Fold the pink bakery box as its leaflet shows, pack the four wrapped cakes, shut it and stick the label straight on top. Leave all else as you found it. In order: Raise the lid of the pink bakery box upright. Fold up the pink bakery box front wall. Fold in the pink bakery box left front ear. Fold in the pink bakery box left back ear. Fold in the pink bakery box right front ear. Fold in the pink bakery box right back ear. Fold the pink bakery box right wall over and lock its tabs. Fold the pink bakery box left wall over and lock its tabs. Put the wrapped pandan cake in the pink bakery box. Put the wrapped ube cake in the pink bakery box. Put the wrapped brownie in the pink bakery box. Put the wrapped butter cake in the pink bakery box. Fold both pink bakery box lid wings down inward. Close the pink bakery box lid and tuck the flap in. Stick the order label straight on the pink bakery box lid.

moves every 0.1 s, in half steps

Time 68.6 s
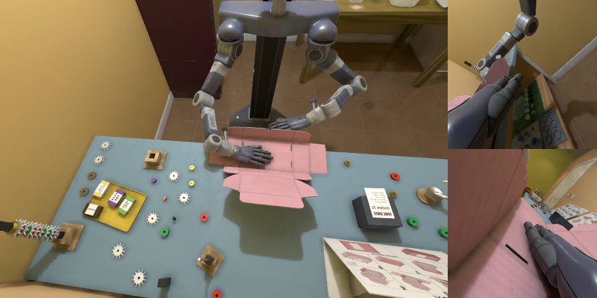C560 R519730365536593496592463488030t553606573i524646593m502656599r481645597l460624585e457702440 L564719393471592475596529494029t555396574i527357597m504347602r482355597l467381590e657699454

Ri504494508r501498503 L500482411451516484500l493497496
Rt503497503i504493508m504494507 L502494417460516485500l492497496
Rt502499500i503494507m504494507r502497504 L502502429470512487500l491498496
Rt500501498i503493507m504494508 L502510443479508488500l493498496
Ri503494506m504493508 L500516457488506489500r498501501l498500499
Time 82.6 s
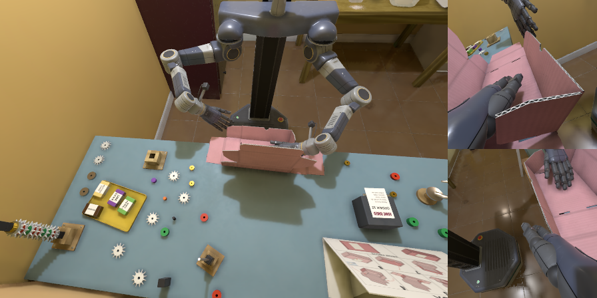C560 R476703422510572569578537450030t556604575i527644597m505653602r483645598l460625583e422661469 L555723369490597521599510499030t555396574i527356597m504345600r482353595l460378585e636678413

hold
hold
Lm500502503r500503503
Lm499503503r500503504
Lm499504504r500504505
R500498500 Lr500505505
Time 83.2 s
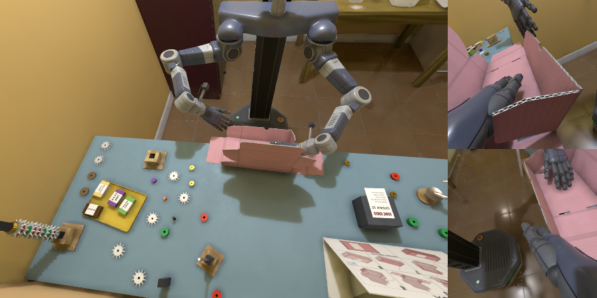C560 R476703421510572569578537450030t556604575i527644597m505653602r483645598l460625583e422661469 L555724369489597521599511499030t555396574i527356597m505345600r482353595l460378585e636679413

Lr500504504
Lm499504504r500505505
hold
Lm499504504
Lm499504505r500505505
R498504484 Lr500505506
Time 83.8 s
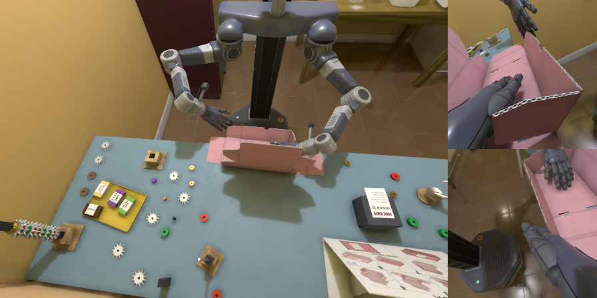C560 R476703421510572569578537450030t556604575i527644597m505653602r483645598l460625583e422661469 L555724369489597521599511499030t555396574i527356597m504346601r482354596l460378585e636679413

R493512457500504500500
R492504437e515494450 Lr500504505
R498484431 Lr500506507
R513470434m499501499 Lm500504505
R533470440500502500500
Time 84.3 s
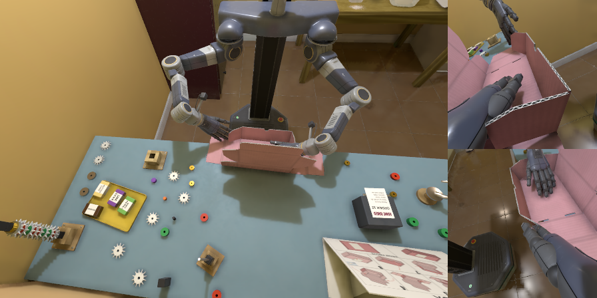C560 R476700404511572569577537449029t556604575i527643597m504653603r483645598l460625583e426659455 L555723369489597521599512499029t555396574i527356597m504346602r482354597l460378585e636679413

R553474454504506501500m499501498
R569476476511510498500m500502498e523490458
R577484496514512497500m500500499e517492471 Lr500506507
R579496512508510498500e509500482
R573506525508508498500m500499501 Lm499503503
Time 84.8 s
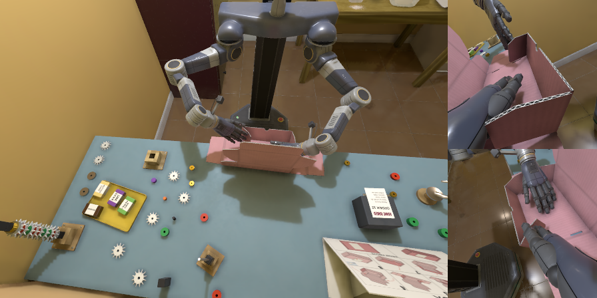C560 R496696401518565574573541446029t556604575i526643597m504653602r483645598l460625583e432657445 L555724369488597521599512499029t555396574i527356597m505346602r482354597l460378585e637679413

R562516534511510498500i502501499 Lr500505505
R544518532511512498500i502501499
R523510520508510498500 Lm499504504
R501500503501502498500i499500500 Lr500506507
R481490485492490502500m501499501
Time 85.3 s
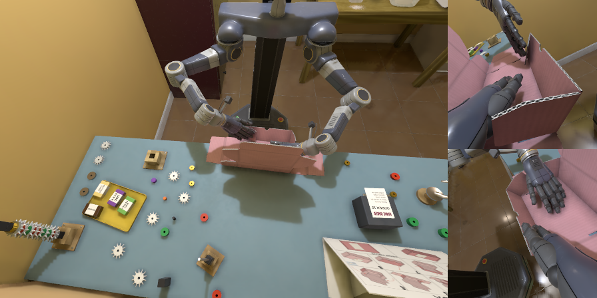C560 R503698405523560576571544444030t556604575i527644596m504654601r483645598l460625583e431661446 L555723369489597521599512499029t555396574i527356597m504347602r482354597l460378585e637679413

R465490469486486503500i499499501 Lr500507507
R452498456487490501500e510488485
R441504451489494502500
R429510455485496504500
R410512462474492507500e493494510
